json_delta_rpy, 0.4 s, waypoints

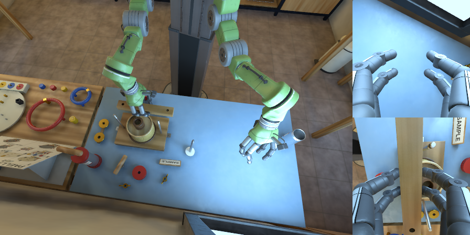R 505 7 221, -5 18 -98, 97 24 0, 30, tips 18 -23 146, 18 23 146, -18 23 146, -18 -23 146. L 533 490 239, 48 16 -86, 58 -80 17, 49, tips 18 32 147, 18 -32 147, -18 -32 147, -18 32 147. Base. Camera 776 269 909, -37 -16 -91, -39 92 0

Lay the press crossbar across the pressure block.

{"right": {"position": {"x": 50.4, "y": -27.1, "z": 6.9}, "rotation": {"roll": 0.1, "pitch": -0.6, "yaw": 1.0}, "grip": 0.12, "thumb": {"thumb_x": 0.0, "thumb_y": 16.0, "thumb_z": -6.0}, "index": {"index_x": 0.0, "index_y": -26.4, "index_z": -10.4}, "middle": {"middle_x": 0.0, "middle_y": -24.0, "middle_z": -9.0}, "ring": {"ring_x": 0.0, "ring_y": 25.0, "ring_z": -9.1}}, "left": {"position": {"x": 0.0, "y": 0.2, "z": 0.4}, "rotation": {"roll": 0.3, "pitch": 0.1, "yaw": -0.3}, "thumb": {"thumb_x": 0.0, "thumb_y": -0.2, "thumb_z": 0.0}, "index": {"index_x": 0.0, "index_y": -0.3, "index_z": -0.1}, "middle": {"middle_x": 0.0, "middle_y": -1.0, "middle_z": 0.3}, "ring": {"ring_x": 0.0, "ring_y": 1.0, "ring_z": 0.3}}, "base": {"forward": 0.1, "left": 0.1, "turn_left": 0.0}}
